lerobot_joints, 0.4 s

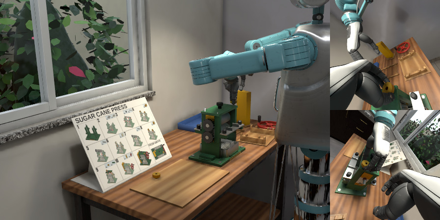R joints 105 59 -112 113 97 -40 -11, 447 -193 268, 0 0 -100, 51 86 0, 42, tips 15 18 125, 21 75 125, 4 75 125. L joints 80 18 -88 107 60 -58 30, 397 -72 243, 0 -1 -100, -44 90 0, 23, tips 15 -28 124, 21 -66 126, 4 -65 125. Torso joints 403. Base. Camera -343 1433 647, 58 -77 -26, -80 -60 -2
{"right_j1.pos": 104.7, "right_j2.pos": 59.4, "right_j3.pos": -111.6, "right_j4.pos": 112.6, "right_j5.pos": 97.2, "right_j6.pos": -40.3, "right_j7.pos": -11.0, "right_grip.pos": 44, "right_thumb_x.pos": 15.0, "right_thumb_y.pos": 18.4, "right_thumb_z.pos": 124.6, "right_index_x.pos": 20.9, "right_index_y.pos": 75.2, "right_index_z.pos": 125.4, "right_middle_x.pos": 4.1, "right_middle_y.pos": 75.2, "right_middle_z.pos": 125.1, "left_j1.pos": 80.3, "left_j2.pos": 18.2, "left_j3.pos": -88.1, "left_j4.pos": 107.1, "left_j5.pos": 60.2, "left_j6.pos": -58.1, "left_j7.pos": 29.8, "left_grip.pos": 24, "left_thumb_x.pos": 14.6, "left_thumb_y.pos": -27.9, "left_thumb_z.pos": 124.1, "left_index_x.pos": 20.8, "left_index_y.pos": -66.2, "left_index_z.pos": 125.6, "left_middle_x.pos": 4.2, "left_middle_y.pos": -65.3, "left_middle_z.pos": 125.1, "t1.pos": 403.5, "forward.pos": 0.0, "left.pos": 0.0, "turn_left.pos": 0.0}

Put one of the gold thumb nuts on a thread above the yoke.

{"right_j1.pos": 104.7, "right_j2.pos": 59.3, "right_j3.pos": -111.6, "right_j4.pos": 112.6, "right_j5.pos": 97.2, "right_j6.pos": -40.3, "right_j7.pos": -11.0, "right_grip.pos": 43, "right_thumb_x.pos": 14.6, "right_thumb_y.pos": 17.8, "right_thumb_z.pos": 124.8, "right_index_x.pos": 20.9, "right_index_y.pos": 74.8, "right_index_z.pos": 125.3, "right_middle_x.pos": 4.1, "right_middle_y.pos": 75.8, "right_middle_z.pos": 125.8, "left_j1.pos": 79.9, "left_j2.pos": 18.1, "left_j3.pos": -88.3, "left_j4.pos": 107.0, "left_j5.pos": 59.6, "left_j6.pos": -57.9, "left_j7.pos": 29.9, "left_grip.pos": 9, "left_thumb_x.pos": 17.1, "left_thumb_y.pos": -47.4, "left_thumb_z.pos": 118.1, "left_index_x.pos": 20.0, "left_index_y.pos": -50.7, "left_index_z.pos": 120.7, "left_middle_x.pos": 4.3, "left_middle_y.pos": -61.4, "left_middle_z.pos": 123.9, "t1.pos": 403.5, "forward.pos": 0.0, "left.pos": 0.0, "turn_left.pos": 0.0}
